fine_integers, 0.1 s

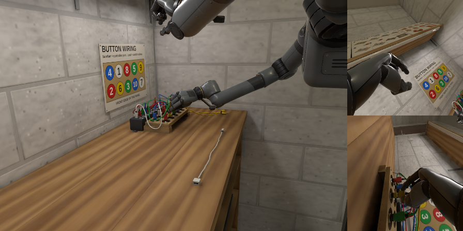R 658 -174 943, 79 16 -60, 11 91 39, 3, tips 13 34 123, 25 61 125, 6 45 63, -14 43 56. L 537 125 1293, 71 -41 -57, -49 29 -82, 12, tips 17 -27 123, 25 -66 125, 6 -43 74, -13 -40 66. Base. Camera 152 840 1226, 42 -87 -27, -90 -43 -2
65837,-17384,94255,3457,22120,3873,271,1312,3378,12262,2474,6080,12498,560,4518,6312,-1354,4251,5613,53733,12482,129296,-12119,21084,-11008,1167,1692,-2670,12333,2526,-6628,12504,560,-4347,7448,-1311,-4022,6632,0,0,0

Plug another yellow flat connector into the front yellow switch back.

65930,-17416,93855,3608,22034,4222,0,1760,4677,11912,2374,4676,11946,560,4522,6308,-1343,4254,5606,53829,12481,129247,-12126,21090,-11004,1213,1626,-2674,12333,2534,-6637,12508,560,-4348,7457,-1330,-4020,6642,1,-1,0
